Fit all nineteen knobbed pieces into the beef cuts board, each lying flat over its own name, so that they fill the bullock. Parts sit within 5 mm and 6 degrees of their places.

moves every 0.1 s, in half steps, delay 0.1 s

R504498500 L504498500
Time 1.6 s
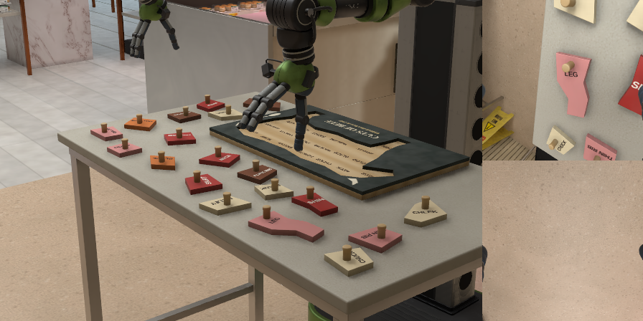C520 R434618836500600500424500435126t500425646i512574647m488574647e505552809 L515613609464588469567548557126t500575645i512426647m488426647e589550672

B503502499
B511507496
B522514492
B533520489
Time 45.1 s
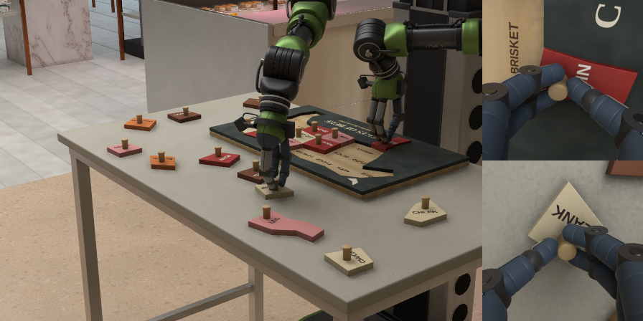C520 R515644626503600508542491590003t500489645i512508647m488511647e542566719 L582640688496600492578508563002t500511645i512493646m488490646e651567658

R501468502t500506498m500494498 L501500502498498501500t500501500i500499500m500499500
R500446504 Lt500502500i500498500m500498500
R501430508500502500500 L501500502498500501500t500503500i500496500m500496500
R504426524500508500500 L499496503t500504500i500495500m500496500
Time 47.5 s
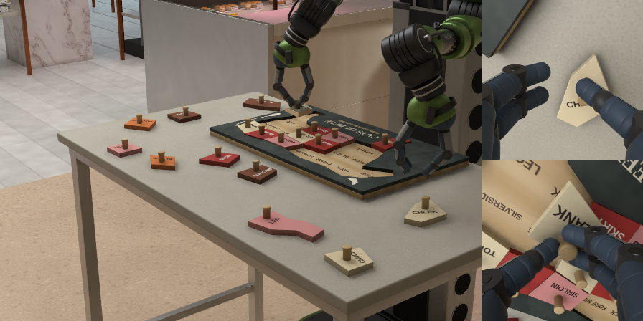C520 R532630726509600498597491476002t500490645i512508647m488511646e563561806 L585632609486599505594515468022t500520646i512481647m488481647e625573682

R502524504 L511522474
hold
L501502497
R501500502
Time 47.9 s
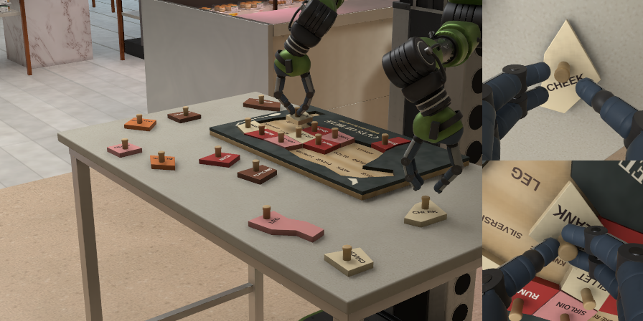C520 R532635727509600497596491473002t500490645i512508647m488511646e563561806 L588636601492600504591509459022t500520646i512481647m488481647e622574678

hold
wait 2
R502500499
R501500497 L502500499
hold
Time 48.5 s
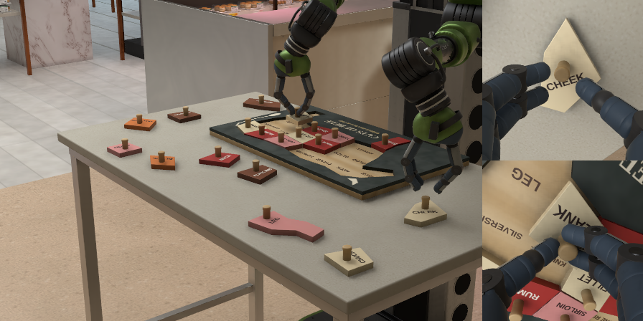C520 R532635728509600498596491473002t500490645i512508647m488511646e563561806 L587636600492600504591508459022t500520646i512481647m488481647e622574678

hold
L500500500
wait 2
R503506503496498500500 L500514500
R504510505490496498500 L498528501499500503500
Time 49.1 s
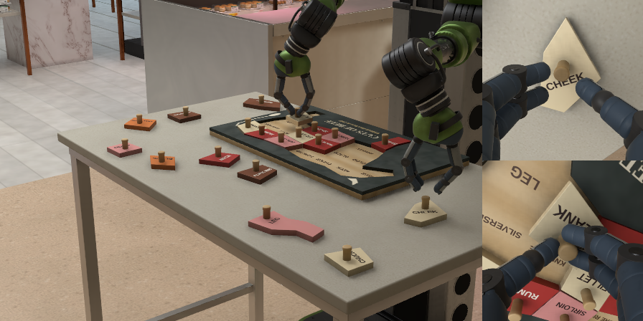C520 R532635727509600498596491473002t500490645i512508647m488511646e563561806 L587636600492600504591508459022t500520646i512481647m488481647e622574678

R505516507 L498536501
R504516505 L499536503t500495500i500504500m500505500
R503516501498498501500 L500526500i500505500m500506500
R504516498 L500516500t500494500i500505500
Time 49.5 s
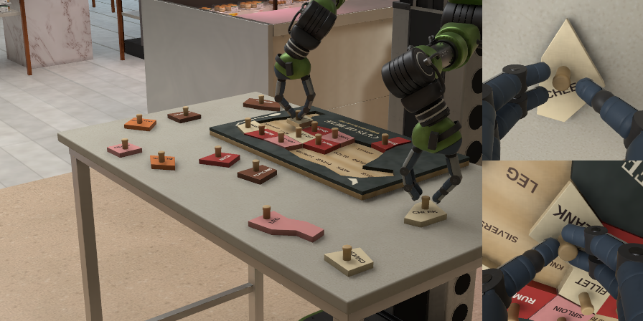C520 R533638728510599494596489475002t500490645i512508647m488511646e565560808 L587642600491600503591509459020t500519646i512482647m488482647e622574677

R504512498 Lt500494500i500505500m500506500
R504508498t500504499i500497499m500495499 Lt500494500i500505500m500506500
Rt500501500i500499500m500498500 L501498502t500494500i500505500m500506500
R502502499t500499500i500501500m500501500 L501492502t500499500i500501500m500506500
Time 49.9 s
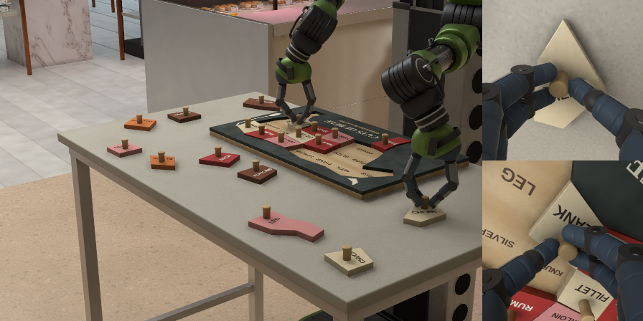C520 R533640728510599493596489476002t500490645i512508647m488511646e564560808 L587644600491600503591509459007t500512646i512487647m488489647e622574677

R503502501501500502500t500498500i500502500m500502500 L501470502t500498499i500502499m500502499
R503500501502500504500t500497499i500504499m500504499 L502444499501500502500t500494497i500505498m500504498
Rt500496500i500505500m500504500 L502418499507496517500t500492497
R500492500t500493500i500510500m500508500 L503406501513490531500t500494497
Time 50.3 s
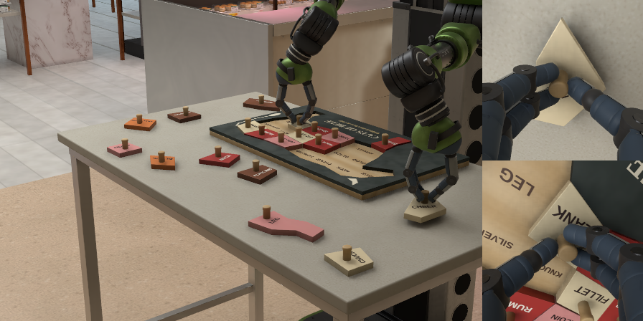C520 R534641728509599494597490476007t500487645i512510647m488513647e562560808 L587639600491600503591509459004t500511646i512489647m488491647e622574678

R500472500i500508500m500505500 L498416505514474538500t500494498i500505498m500504498
R500452500503502501500i500505500m500503500 L488436512511454537500
R493448505503506501500 L471460523507430536500t500494498i500506498m500505498
R482458510504512498500 L457476536503412533500m500504498
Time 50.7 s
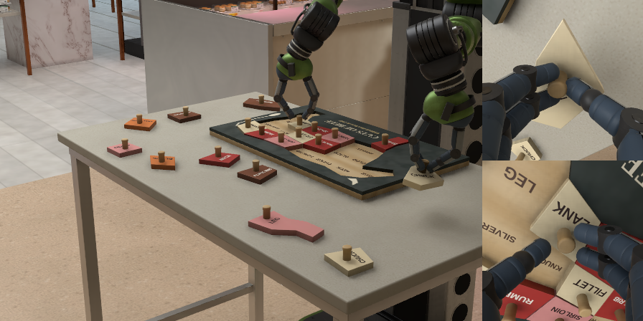C520 R534636728508600494597491476020t500481645i512518646m488519647e562560809 L586625601471595507592530473003t500510646i512489647m488492647e621574680

R457476523504526498500 L445486554500402526500
R432490534504542498500 L438492568499398518500t500494497
R412498544504554498500 L437494577498400512500
R402500551502560499500 L441496582498402510500
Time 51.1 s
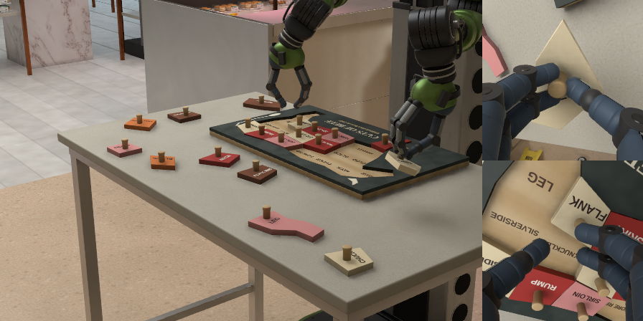C520 R527631731508600495592490462021t500481645i512518646m488519647e572560805 L576621609456589486585546525002t500510645i512489647m488492646e627572687

R391500555503568501500 L447500586501406506500
R380500560503576501500 L453502588503406501500
R367500566503582501500 L459504592506406499500
R355500573503590501500 L465504596510402498500
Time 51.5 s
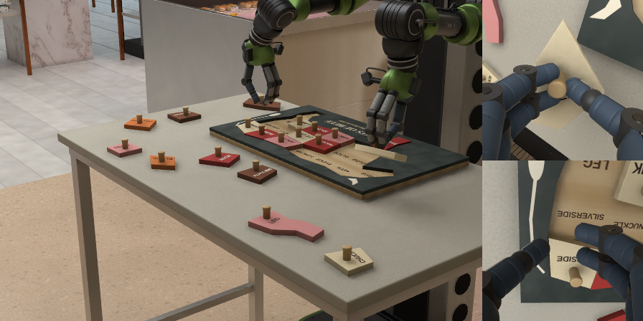C520 R508631740507600493570490429021t500480645i512518646m488519647e585565783 L567621623469587462555549568002t500510645i512489647m488492646e639570688

R347500579503594501500 L476508591516402497500
R341500581503598501500 L485512576523410497500
R348504578500592500500 L493524555532428499500
R364512569501584502500 L497546534538450501500
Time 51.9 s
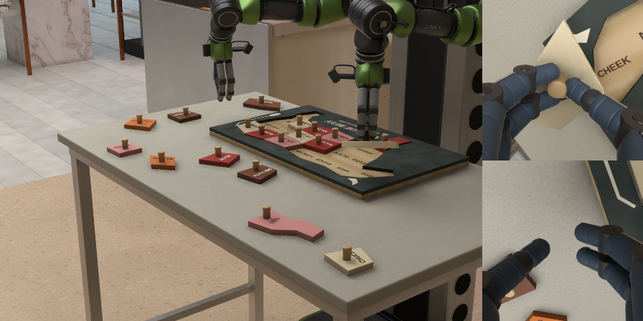C520 R482631753502600491521490403021t500480645i512518646m488519647e568573762 L563622639496591458508542590002t500510645i512489647m488492646e643570679

R395520554503566501500 L501560517541470504500
R434526535503542501500 L504562505542486506500
R468522516502522499500 L504546498535496507500
R492514506
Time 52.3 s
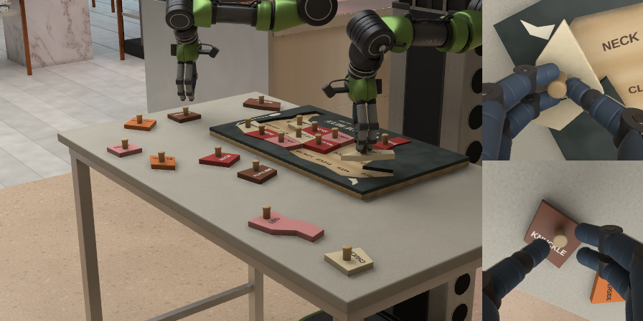C520 R462635764498600491478491403021t500480645i512518646m488519647e545575758 L562632644503598481486519597002t500510645i512489647m488492646e638571681

L502508499510502502500i500507497m500503499
L502502499
hold
hold
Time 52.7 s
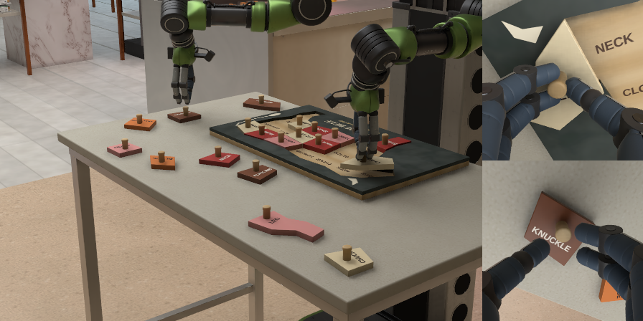C520 R460636765498600491475491404021t500480645i512518646m488519647e543574758 L562635644501600491485509599002t500510645i512489647m488492646e634572681

R500512500501500502500 L503502501498496501500
R499526498 L505506502498494501500
R501534497 L505510502
R502532499t500504500i500496500m500496500 L504510500
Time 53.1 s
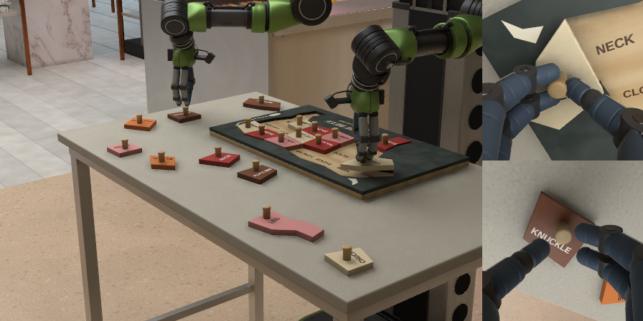C520 R460639765498600492475491404021t500480645i512518646m488519647e543574758 L563635644501600491484509598002t500510645i512489647m488492646e635572682

R503524501t500505500i500495500m500495500 L503512501
R503514501m500495500 L503516501
R503506501t500505500i500495500m500495500 L502516499
Rt500505500i500495500m500495500 L504516498
